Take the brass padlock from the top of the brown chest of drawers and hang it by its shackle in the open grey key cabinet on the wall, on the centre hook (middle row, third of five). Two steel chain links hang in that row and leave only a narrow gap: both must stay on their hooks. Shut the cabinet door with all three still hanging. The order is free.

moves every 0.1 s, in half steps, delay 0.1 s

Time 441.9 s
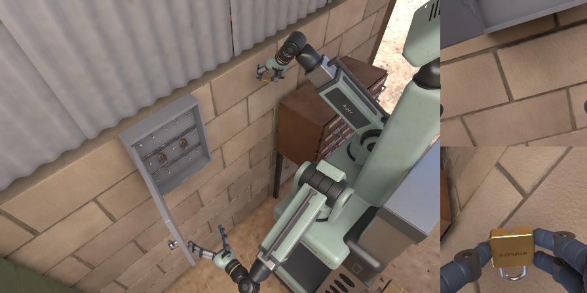C548 R527664486468581548407463501034t500473645i512524646m488524646e565631452 L457752352436507576574533559126t500575645i512426647m488426647e512735320

R411452419534478510500
R411450416536478509500
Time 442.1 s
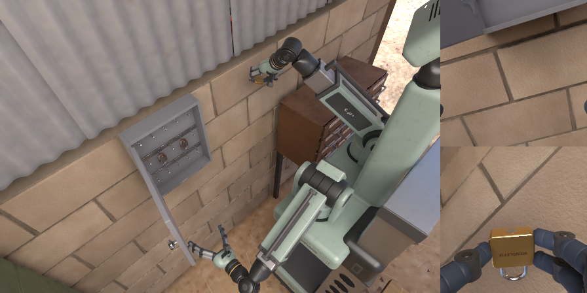C548 R519659479463575554408461491034t500473645i512524646m488524646e561630444 L457752352436507576574533559126t500575645i512426647m488426647e512735320

R413450415536478509500
R415450414537478510500
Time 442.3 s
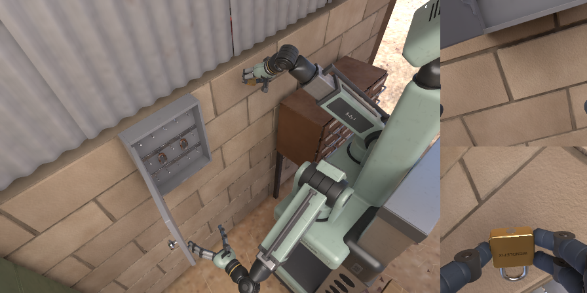C548 R511655471457568559410460481034t500473645i512524646m488524646e557630435 L457752352436507576574533559126t500575645i512426647m488426647e512735320

R416448413537478510500
R418448412537480510500
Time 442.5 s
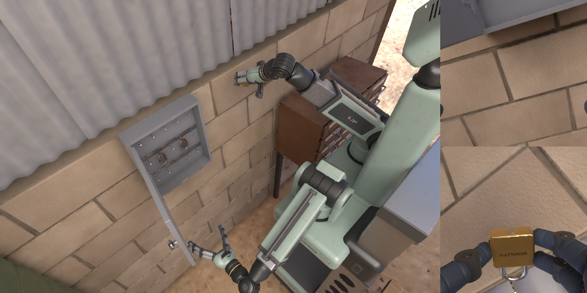C548 R503650463451560564413461471034t500473645i512524646m488524646e553630427 L457752352436507576574533559126t500575645i512426647m488426647e512735320

R420450411537480510500
R421450410537480510500
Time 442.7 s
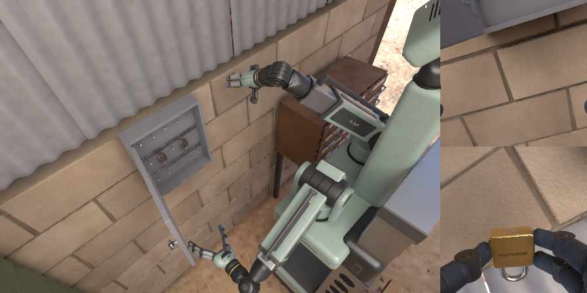C548 R495646455446551567416462461034t500473645i512524646m488524646e549630419 L457752352436507576574533559126t500575645i512426647m488426647e512735320

R423452409537480510500
R422454407537482510500
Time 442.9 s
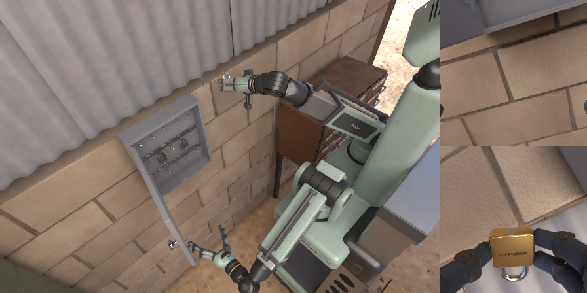C548 R488641447440541569420465452034t500473645i512524646m488524646e545630411 L457752352436507576574533559126t500575645i512426647m488426647e512735320

R422456407537484510500
R421456405537484510500
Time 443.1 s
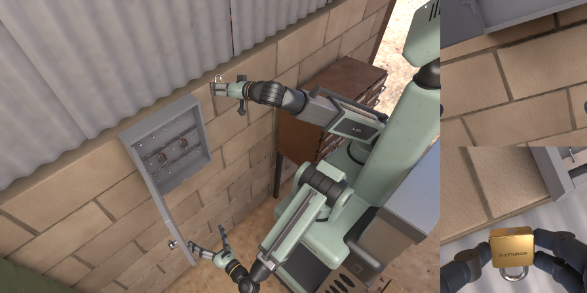C548 R481637439436532570423468444034t500473645i512524646m488524646e542631403 L457752352436507576574533559126t500575645i512426647m488426647e512735320

R421458405537484508500
R421460405537482508500
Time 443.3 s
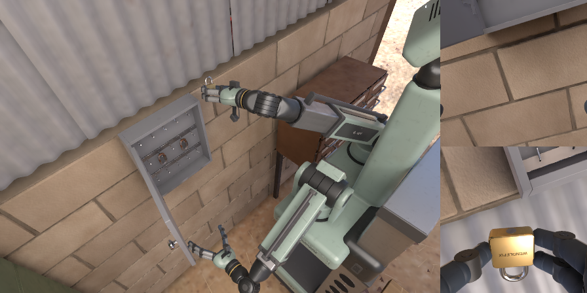C548 R474633430432522570427473437034t500473645i512524646m488524646e537632396 L457752352436507576574533559126t500575645i512426647m488426647e512735320

R422462407538482509500
R422462407538484509500
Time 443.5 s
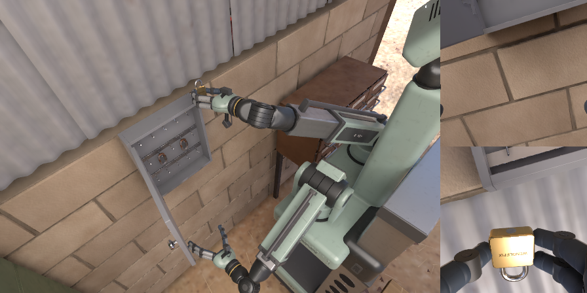C548 R467629421428512568431479431034t500473645i512524646m488524646e532634389 L457752352436507576574533559126t500575645i512426647m488426647e512735320

R423460409537484510500
R429464414533484508500
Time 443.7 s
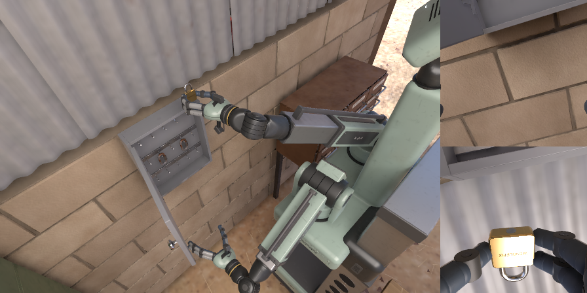C548 R459626413425502566435486425034t500473645i512524646m488524646e527635383 L457752352436507576574533559126t500575645i512426647m488426647e512735320

R439468427530486507500
R456476447522490505500
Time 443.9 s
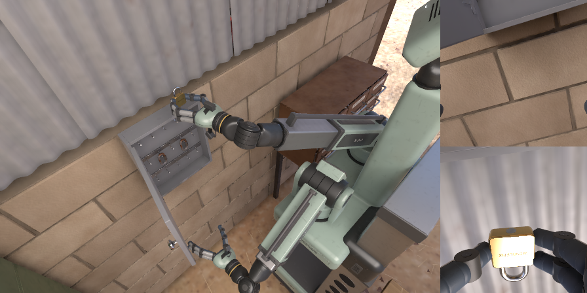C548 R453622405422494562439492421034t500473645i512524646m488524646e523637378 L456752352436507576574533559126t500575645i512426647m488426647e512735320

R473482467514492503500
R486490485
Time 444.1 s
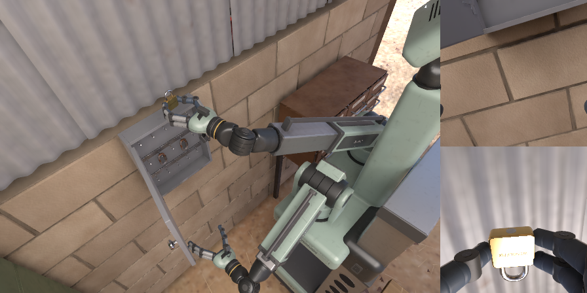C548 R449620400420489559441497419034t500473645i512524646m488524646e519637374 L456752352436507576574533559126t500575645i512426647m488426647e512735320

R496494498503498501500
hold
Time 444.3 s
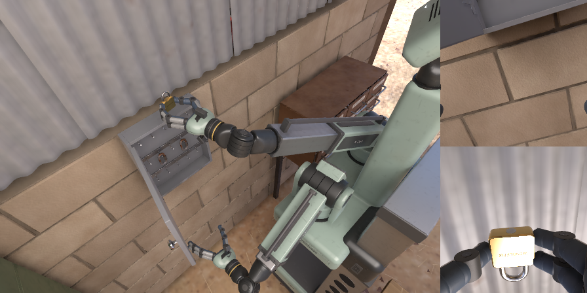C548 R448620398419487558442498418034t500473645i512524646m488524646e518637373 L456752352436507576574533559126t500575645i512426647m488426647e512735320

hold
hold
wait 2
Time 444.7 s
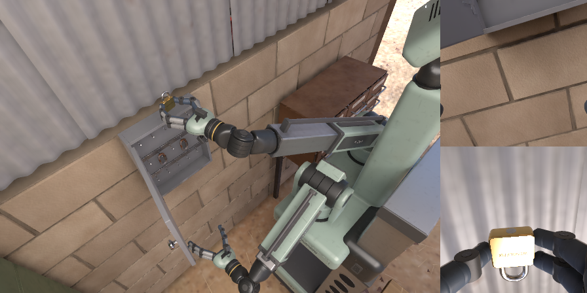C548 R448620398419487558442498418034t500473645i512524646m488524646e518638373 L456752352436507576574533559126t500575645i512426647m488426647e512735320

R504496507
hold
hold
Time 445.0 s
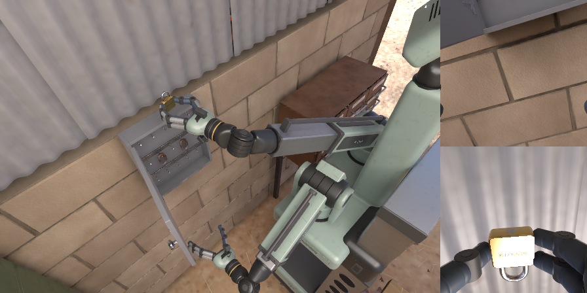C548 R448619398419487558442498418034t500473645i512524646m488524646e518638373 L456752352436507576574533559126t500575645i512426647m488426647e512735320

Rt500525491m500480493
hold
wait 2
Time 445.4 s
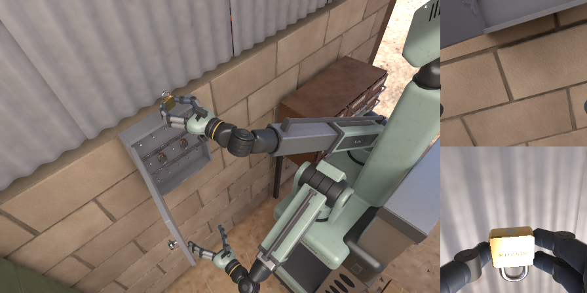C548 R448619398419487558442498419034t500473645i512524646m488524646e518637373 L456752352436507576574533559126t500575645i512426647m488426647e512735320

R500504504e501508502 L501504502e503506501
R500514504e501518502 L501514502e502514499
R502524503e501528502 L501524502e501526502
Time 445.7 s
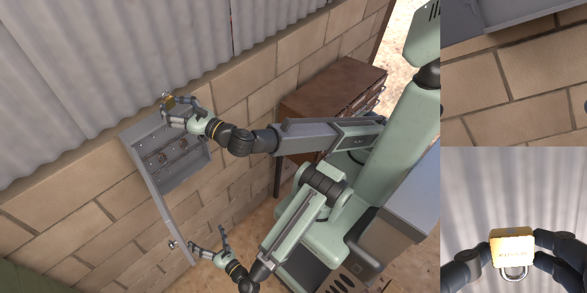C548 R448620398419487558442498419034t500473645i512524646m488524646e518638373 L457752352436507576574533559126t500575645i512426647m488426647e512735320

R502534503e501536502 L501532502e500536500
R502542503e501546502 L501542502e500546500
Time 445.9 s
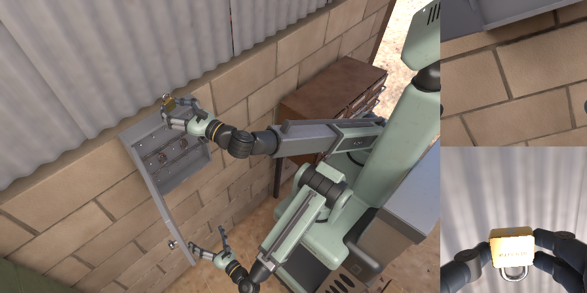C548 R448622399419487558442498419034t500473645i512524646m488524646e518640373 L457755352436507576574533559126t500575645i512426647m488426647e512738320

R502552503e500556500 L501552502e500554500
R500560504e501562502 L500560504e500562500
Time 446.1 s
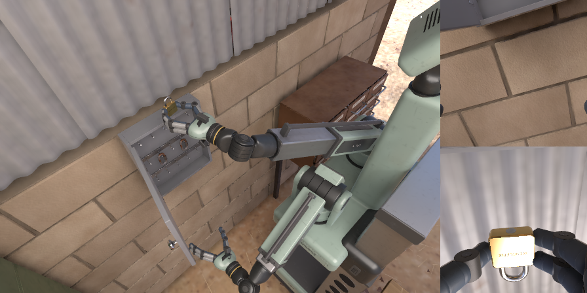C548 R448626399419487558442498418034t500473645i512524646m488524646e518644373 L457758352436507576574533559126t500575645i512426647m488426647e512741320

R500568504e501570502 L500568504e498568501
R500566504e501568502 L499566503e500566500
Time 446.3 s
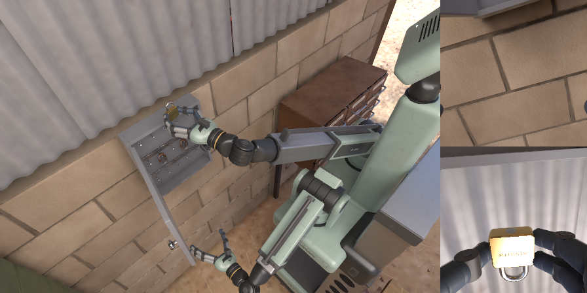C548 R448631399419487558442498418034t500473645i512524646m488524646e518649373 L457764352436507576574533559126t500575645i512426647m488426647e512747320

R502558503e500562500 L501560502e499560498
R501552502e500556500 L501552502e500554500
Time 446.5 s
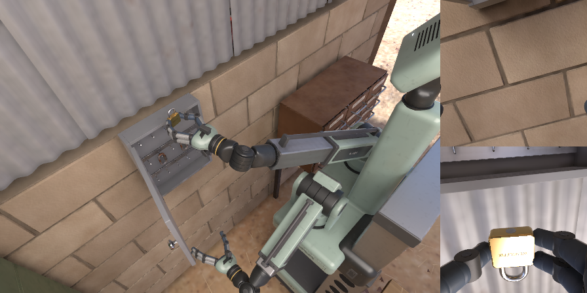C548 R448638399419487558442498419034t500473645i512524646m488524646e518655374 L456770352436507576574533559126t500575645i512426647m488426647e511753320

R501554502e500556500 L501554502e500556500
R502554503e500558500 L501554502e500556500
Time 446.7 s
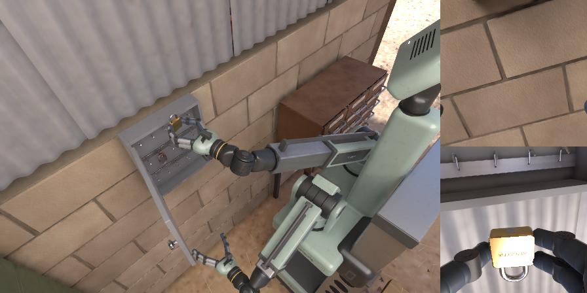C548 R448643399419487558442498419034t500473645i512524646m488524646e518661373 L457775352436507576574533559126t500575645i512426647m488426647e511758320

R502554503e501558502 L501554502e500556500
R502552503e501556502 L501552502e500554500
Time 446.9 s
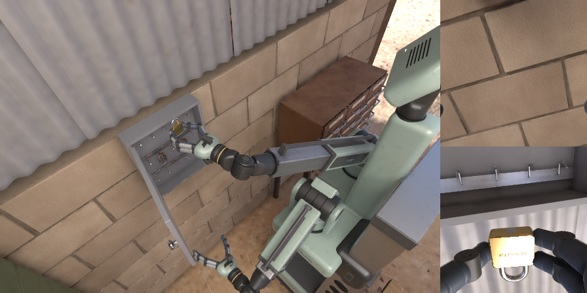C548 R448648399419487558442498418034t500473645i512524646m488524646e518666373 L456781352436507576574533559126t500575645i512426647m488426647e511763320

R502552503e501556502 L501552502e500554500
R502554503e501556502 L501554502e500556500
